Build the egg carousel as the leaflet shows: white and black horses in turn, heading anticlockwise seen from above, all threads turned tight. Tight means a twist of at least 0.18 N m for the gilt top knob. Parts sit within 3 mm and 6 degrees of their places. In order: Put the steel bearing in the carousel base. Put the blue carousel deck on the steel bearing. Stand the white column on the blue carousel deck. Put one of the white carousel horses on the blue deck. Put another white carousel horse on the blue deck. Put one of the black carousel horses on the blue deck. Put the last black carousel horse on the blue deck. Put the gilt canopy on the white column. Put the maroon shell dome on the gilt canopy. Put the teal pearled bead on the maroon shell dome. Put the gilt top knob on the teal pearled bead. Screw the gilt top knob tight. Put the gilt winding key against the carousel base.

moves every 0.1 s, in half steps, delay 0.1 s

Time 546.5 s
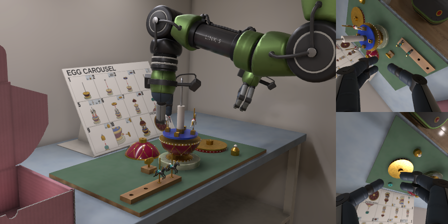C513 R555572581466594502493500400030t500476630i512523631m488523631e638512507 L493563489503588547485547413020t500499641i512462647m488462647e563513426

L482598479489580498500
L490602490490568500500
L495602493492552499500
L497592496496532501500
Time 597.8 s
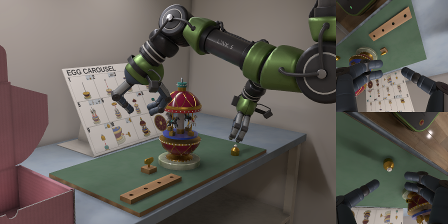C513 R549593557468594491494489401048t500467629i512532631m488532630e642520508 L480557490491594533404500473035t500527629i512474631m488475630e567521422

hold
hold
hold
R500510500t500504500i500496500m500496500
R500524500500502500500t500512500i500488500m500488500
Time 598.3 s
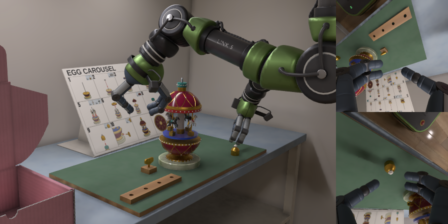C513 R549594557468594491494489401048t500467629i512532631m488532630e642520508 L480557490491594533404500473035t500527629i512474631m488475630e567521422

R500538500t500512500i500488500m500488500
R500542498t500506500i500495500m500495500
R502538498t500503498i500498499m500498499
R502530498t500503500i500497500m500497500
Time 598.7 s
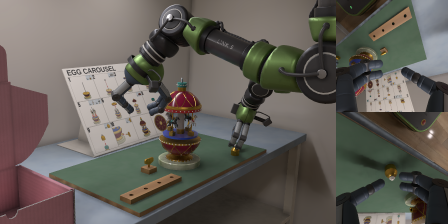C513 R549599557468594492493489401026t500478630i512521631m488521630e640521509 L480557490491594533404500473035t500527629i512474631m488475630e567521422

R502518500t500503499i500498499m500498499
R502508500500500500500t500505498i500496499m500496499
Rt500507496i500495498m500495498
hold
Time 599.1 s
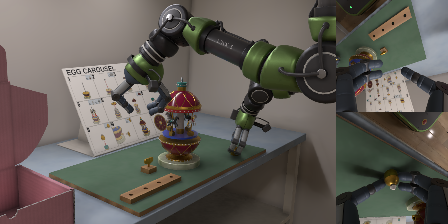C513 R549603557468594492493489401022t500481628i512520630m488519630e639521509 L480557490491594533404500473035t500527629i512474631m488475630e567521422

Rt500506498i500493498m500496499
R500496498
R500486498i500492498m500498500
R500474498t500505498i500491497m500498500
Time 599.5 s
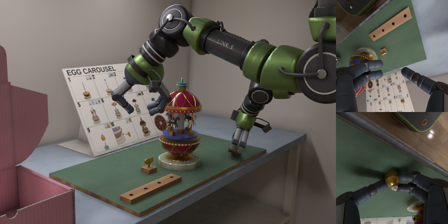C513 R549603557468595491493489401017t500483627i512520630m488514628e639521509 L480557490491594533404500473035t500527629i512474631m488475630e567521422

R502466500
R502466500t500504499i500493497
R502476500t500503500m500501501
Rt500502500i500494498m500502501
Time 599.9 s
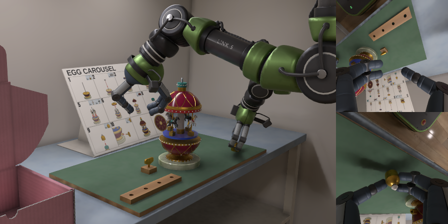C513 R549598557468594492493489401016t500483628i512520631m488513628e641521508 L480557490491594533404500473035t500527629i512474631m488475630e567521422

R502494498t500501500i500495498m500503501
hold
Rt500501500i500496499m500502501
Rt500501500m500502501
